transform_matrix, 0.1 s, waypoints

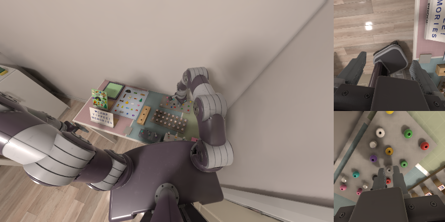R 513 -194 43, 1 -1 -100, -91 -42 -1, 18. L 263 445 235, 0 1 -100, 74 -68 0, 94. Base. Camera 8 -9 860, 49 -8 -87, -15 -99 0
right matrix: 0.422 -0.906 0.009 0.513 -0.906 -0.423 -0.005 -0.194 0.009 -0.006 -1.000 0.043; gripper: 0.018
left matrix: 0.676 0.736 0.004 0.263 0.736 -0.677 0.006 0.445 0.007 -0.001 -1.000 0.235; gripper: 0.094
base: 0.000 0.000 0.000

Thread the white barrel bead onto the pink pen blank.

right matrix: 0.421 -0.907 0.010 0.514 -0.907 -0.421 0.004 -0.195 0.000 -0.011 -1.000 0.026
left matrix: 0.676 0.737 0.004 0.263 0.736 -0.676 0.006 0.445 0.007 -0.001 -1.000 0.234
base: 0.000 0.000 0.001
